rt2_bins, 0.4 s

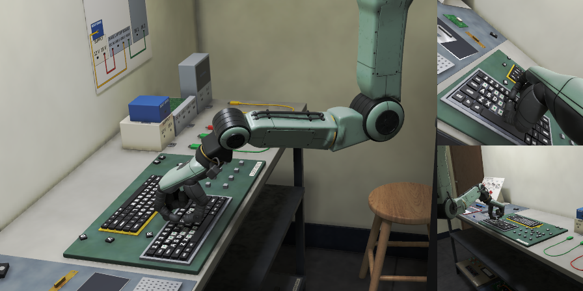R 460 260 40, 1 0 -100, 99 11 1, 3, tips 22 40 129, 24 69 131, 8 54 76, -13 51 67. Camera -204 1417 782, 40 -83 -39, -91 -41 -7

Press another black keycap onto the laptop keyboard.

0 124 137 123 129 129 114 255 128 128 128 128 128 128 128 128 128 128 128 128
